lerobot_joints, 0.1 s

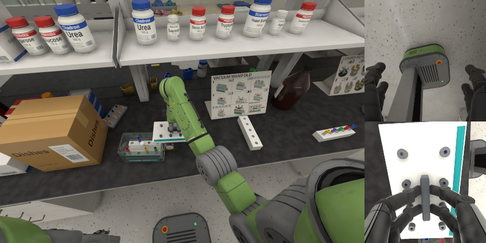R joints -20 4 76 34 118 150 -36, 529 -34 1102, 0 -1 -100, -99 10 0, 7, tips 18 -11 145, 18 12 146, -18 13 145, -18 -10 145. L joints 84 6 -9 68 147 99 -128, 98 436 694, -7 -28 -96, 97 -26 0, 126, tips 18 74 147, 18 -74 147, -18 -74 147, -18 74 147. Torso joints 843. Base. Head -8 51. Camera 108 -9 1684, 62 -9 -78, -14 -99 0
{"right_j1.pos": -20.3, "right_j2.pos": 3.5, "right_j3.pos": 75.7, "right_j4.pos": 34.2, "right_j5.pos": 117.5, "right_j6.pos": 150.2, "right_j7.pos": -36.1, "right_grip.pos": 5, "right_thumb_x.pos": 18.2, "right_thumb_y.pos": -11.0, "right_thumb_z.pos": 145.4, "right_index_x.pos": 18.4, "right_index_y.pos": 11.9, "right_index_z.pos": 145.6, "right_middle_x.pos": -18.4, "right_middle_y.pos": 12.6, "right_middle_z.pos": 145.4, "right_ring_x.pos": -18.4, "right_ring_y.pos": -10.5, "right_ring_z.pos": 145.3, "left_j1.pos": 83.6, "left_j2.pos": 6.3, "left_j3.pos": -8.8, "left_j4.pos": 68.3, "left_j5.pos": 147.1, "left_j6.pos": 99.4, "left_j7.pos": -128.5, "left_grip.pos": 100, "left_thumb_x.pos": 18.4, "left_thumb_y.pos": 74.0, "left_thumb_z.pos": 146.6, "left_index_x.pos": 18.4, "left_index_y.pos": -74.1, "left_index_z.pos": 146.5, "left_middle_x.pos": -18.4, "left_middle_y.pos": -74.1, "left_middle_z.pos": 146.5, "left_ring_x.pos": -18.4, "left_ring_y.pos": 74.0, "left_ring_z.pos": 146.6, "t1.pos": 843.1, "forward.pos": 0.0, "left.pos": 0.0, "turn_left.pos": 0.0, "pan.pos": -8.1, "tilt.pos": 51.5}

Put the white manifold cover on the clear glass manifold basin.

{"right_j1.pos": -26.3, "right_j2.pos": 9.4, "right_j3.pos": 70.0, "right_j4.pos": 34.1, "right_j5.pos": 118.3, "right_j6.pos": 149.7, "right_j7.pos": -29.2, "right_grip.pos": 0, "right_thumb_x.pos": 18.3, "right_thumb_y.pos": 19.0, "right_thumb_z.pos": 127.0, "right_index_x.pos": 18.4, "right_index_y.pos": -31.1, "right_index_z.pos": 114.6, "right_middle_x.pos": -18.4, "right_middle_y.pos": -28.2, "right_middle_z.pos": 116.8, "right_ring_x.pos": -18.4, "right_ring_y.pos": 29.9, "right_ring_z.pos": 115.7, "left_j1.pos": 83.6, "left_j2.pos": 6.4, "left_j3.pos": -8.8, "left_j4.pos": 68.2, "left_j5.pos": 147.2, "left_j6.pos": 99.4, "left_j7.pos": -128.5, "left_grip.pos": 100, "left_thumb_x.pos": 18.4, "left_thumb_y.pos": 74.0, "left_thumb_z.pos": 146.6, "left_index_x.pos": 18.4, "left_index_y.pos": -74.1, "left_index_z.pos": 146.5, "left_middle_x.pos": -18.4, "left_middle_y.pos": -74.1, "left_middle_z.pos": 146.5, "left_ring_x.pos": -18.4, "left_ring_y.pos": 74.1, "left_ring_z.pos": 146.5, "t1.pos": 843.2, "forward.pos": 0.0, "left.pos": 0.0, "turn_left.pos": 0.0, "pan.pos": -8.1, "tilt.pos": 51.5}
